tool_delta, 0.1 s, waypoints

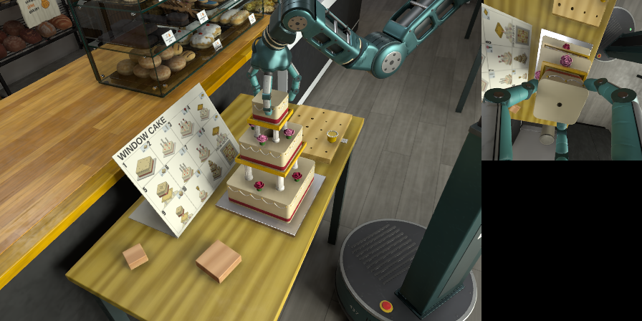R 46 465 773, 0 100 0, 72 0 -69, 80, tips 0 -48 152, 43 25 153, -42 24 153. Base. Camera 782, -5 65 76, 100 7 0

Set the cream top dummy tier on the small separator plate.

R500500502499500501507t500495500i504502500m496502500 B500500500
